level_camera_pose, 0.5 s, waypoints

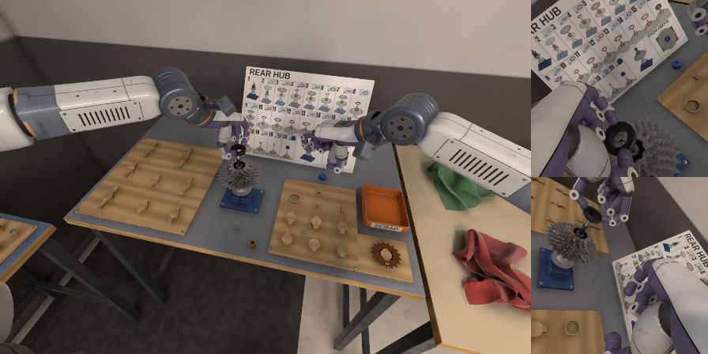R 127 394 444, -15 98 14, -72 -21 67, 30, tips 16 16 107, 16 79 108, 6 44 75, -10 40 66, -21 39 60. L -68 400 489, 17 98 -10, -50 0 -87, 20, tips 17 -22 107, 17 -69 108, 6 -45 63, -11 -43 56, -22 -42 51. Base. Head 13 45. Camera 590, 0 71 70, 100 0 0
R532598361485598514428479567030t500500500i500500500m500500500r500500500l500500500 L483600372517598490450500413020t500500500i500500500m500500500r500500500l500500500 B500500500 E500500

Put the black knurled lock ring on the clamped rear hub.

R532598361485598514428479567031i500501500 L483610372518598490450500414005t500491496i502512495l501500501 B499500500
